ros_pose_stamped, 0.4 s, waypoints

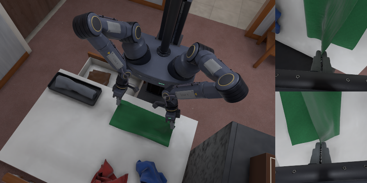R 371 -138 885, 42 0 -91, 91 0 42, 2. L 389 200 885, 40 34 -85, -91 0 -43, 2. Base. Camera 800 98 1940, -45 -13 -88, -36 93 5
right_pose: {position: {x: 0.3706, y: -0.1380, z: 0.8849}, orientation: {x: 0.692, y: 0.690, z: 0.151, w: 0.153}}
right_gripper: {position: 0.0017}
left_pose: {position: {x: 0.3891, y: 0.2004, z: 0.8851}, orientation: {x: -0.705, y: 0.654, z: -0.032, w: 0.272}}
left_gripper: {position: 0.0020}
base: {forward: 0.0000, left: 0.0000, turn_left: 0.000}

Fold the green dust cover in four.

right_pose: {position: {x: 0.3421, y: -0.1371, z: 0.8572}, orientation: {x: 0.687, y: 0.681, z: 0.181, w: 0.180}}
right_gripper: {position: 0.0000}
left_pose: {position: {x: 0.3608, y: 0.2010, z: 0.8576}, orientation: {x: -0.702, y: 0.643, z: -0.057, w: 0.300}}
left_gripper: {position: 0.0004}
base: {forward: -0.0001, left: 0.0000, turn_left: 0.000}
